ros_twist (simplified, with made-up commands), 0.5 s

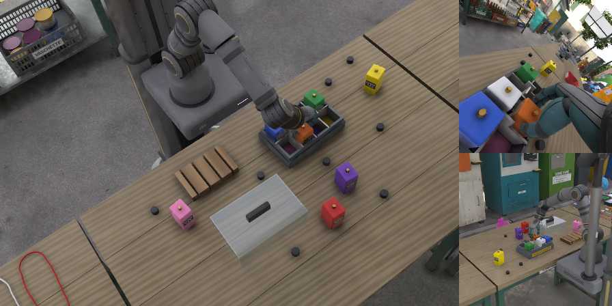R 427 152 86, -2 -1 -100, -5 100 -1, 35, tips 13 15 104, 20 63 105, 6 63 105. Base. Camera 1025 -375 1285, -47 23 -85, 57 81 -10

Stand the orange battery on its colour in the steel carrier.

twist: {linear: {x: 0.001, y: 0.000, z: -0.003}, angular: {x: 0.00, y: 0.00, z: 0.00}}
gripper: {position: 0.021}
thumb: {thumb_x: 0.001, thumb_y: -0.007, thumb_z: 0.000}
index: {index_x: 0.001, index_y: 0.004, index_z: 0.000}
middle: {middle_x: -0.001, middle_y: 0.004, middle_z: 0.002}
cmd_vel: {linear: {x: 0.000, y: 0.000}, angular: {z: 0.000}}
